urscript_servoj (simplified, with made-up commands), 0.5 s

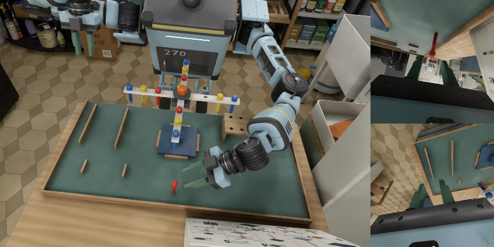R joints 159 77 -88 132 -67 106 -121, 346 -335 1131, 27 0 -96, 1 100 0, 33. L joints 110 25 -84 59 -51 55 -62, 678 52 949, 14 -81 -58, 98 17 -1, 42. Torso joints 392. Base. Camera 1061 30 1630, -66 -1 -75, -8 99 7
right: servoj([2.7734, 1.3434, -1.5284, 2.3001, -1.1692, 1.8484, -2.1191])
right: rq_move(178)
left: servoj([1.9153, 0.4382, -1.4615, 1.0350, -0.8955, 0.9530, -1.0835])
left: rq_move(157)
set_torso([0.392])
set_base([0.000, 0.000, 0.0000])

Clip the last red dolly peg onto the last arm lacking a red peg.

right: servoj([2.7723, 1.3443, -1.5289, 2.2993, -1.1703, 1.8482, -2.1206])
left: servoj([1.9070, 0.4108, -1.4631, 1.0174, -0.9043, 0.9373, -1.0851])
